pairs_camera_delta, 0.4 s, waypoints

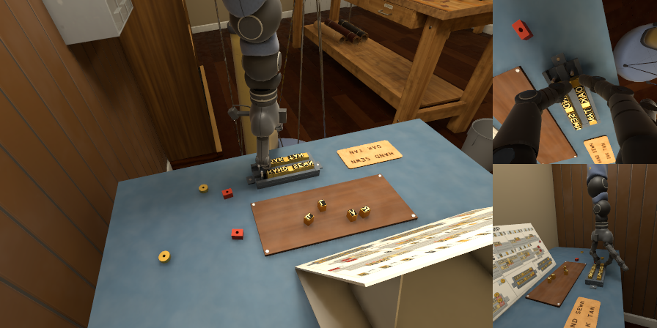R 56 -14 709, 10 72 68, 23 -68 69, 64, tips 0 -16 177, 15 15 178, -15 125 156. Base. Camera 528, -10 -73 -68

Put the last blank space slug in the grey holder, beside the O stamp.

position x=+2 y=+3 z=+4 rotation rx=+0.0 ry=+0.0 rz=+0.0 grip=-3 thumb thumb_x=+0 thumb_y=+1 thumb_z=+0 index index_x=+0 index_y=-3 index_z=-1 middle middle_x=+0 middle_y=+1 middle_z=-1 | base forward=+0 left=+0 turn_left=+0.0
